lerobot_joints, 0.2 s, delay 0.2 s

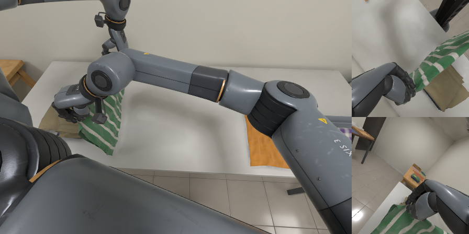R joints 83 -4 -71 76 -87 42 158, 239 376 1105, -8 25 -97, -29 92 26, 0, tips 16 45 121, 24 57 124, 6 57 124, -13 53 121. L joints 100 83 -113 79 -82 82 119, 511 468 1104, -25 78 -57, -18 54 82, 0, tips 17 -42 122, 24 -57 124, 6 -56 123, -13 -51 121. Torso joints 745. Base. Head 21 57. Camera 115 25 1486, 50 19 -84, 35 -94 0
{"right_j1.pos": 82.5, "right_j2.pos": -3.8, "right_j3.pos": -70.9, "right_j4.pos": 75.7, "right_j5.pos": -86.7, "right_j6.pos": 42.0, "right_j7.pos": 158.2, "right_grip.pos": 0, "right_thumb_x.pos": 16.1, "right_thumb_y.pos": 45.4, "right_thumb_z.pos": 120.8, "right_index_x.pos": 24.4, "right_index_y.pos": 57.4, "right_index_z.pos": 124.0, "right_middle_x.pos": 5.6, "right_middle_y.pos": 57.4, "right_middle_z.pos": 124.0, "right_ring_x.pos": -13.1, "right_ring_y.pos": 53.1, "right_ring_z.pos": 120.9, "left_j1.pos": 99.8, "left_j2.pos": 82.7, "left_j3.pos": -112.5, "left_j4.pos": 78.9, "left_j5.pos": -82.5, "left_j6.pos": 82.4, "left_j7.pos": 118.8, "left_grip.pos": 0, "left_thumb_x.pos": 17.3, "left_thumb_y.pos": -41.5, "left_thumb_z.pos": 122.0, "left_index_x.pos": 24.4, "left_index_y.pos": -56.8, "left_index_z.pos": 124.3, "left_middle_x.pos": 5.6, "left_middle_y.pos": -55.7, "left_middle_z.pos": 123.5, "left_ring_x.pos": -12.9, "left_ring_y.pos": -51.1, "left_ring_z.pos": 120.5, "t1.pos": 744.9, "forward.pos": 0.0, "left.pos": 0.0, "turn_left.pos": 0.0, "pan.pos": 20.7, "tilt.pos": 57.3}

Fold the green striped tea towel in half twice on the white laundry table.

{"right_j1.pos": 82.5, "right_j2.pos": -3.8, "right_j3.pos": -71.0, "right_j4.pos": 75.7, "right_j5.pos": -86.7, "right_j6.pos": 42.0, "right_j7.pos": 158.3, "right_grip.pos": 0, "right_thumb_x.pos": 20.4, "right_thumb_y.pos": 63.7, "right_thumb_z.pos": 111.3, "right_index_x.pos": 23.5, "right_index_y.pos": 42.9, "right_index_z.pos": 118.0, "right_middle_x.pos": 5.6, "right_middle_y.pos": 50.6, "right_middle_z.pos": 120.9, "right_ring_x.pos": -13.2, "right_ring_y.pos": 52.7, "right_ring_z.pos": 120.8, "left_j1.pos": 99.8, "left_j2.pos": 82.7, "left_j3.pos": -112.5, "left_j4.pos": 78.9, "left_j5.pos": -82.5, "left_j6.pos": 82.4, "left_j7.pos": 118.8, "left_grip.pos": 0, "left_thumb_x.pos": 20.6, "left_thumb_y.pos": -64.6, "left_thumb_z.pos": 111.0, "left_index_x.pos": 23.5, "left_index_y.pos": -40.7, "left_index_z.pos": 117.5, "left_middle_x.pos": 5.6, "left_middle_y.pos": -50.2, "left_middle_z.pos": 120.6, "left_ring_x.pos": -13.0, "left_ring_y.pos": -51.0, "left_ring_z.pos": 120.5, "t1.pos": 744.9, "forward.pos": 0.1, "left.pos": 0.0, "turn_left.pos": 0.0, "pan.pos": 20.6, "tilt.pos": 57.3}
